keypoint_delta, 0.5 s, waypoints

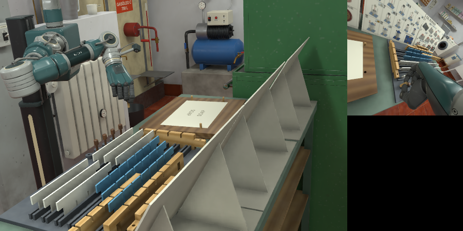R -188 418 1326, 1 100 -1, 45 -1 -90, 0, tips 18 36 106, 19 55 108, 6 45 65, -10 42 58, -22 41 53. Base. Camera 551, -2 34 94, 100 7 0

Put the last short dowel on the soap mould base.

R603509565496500490521498502t501503499i501497498m500499500r500500500l500500500 B500500500
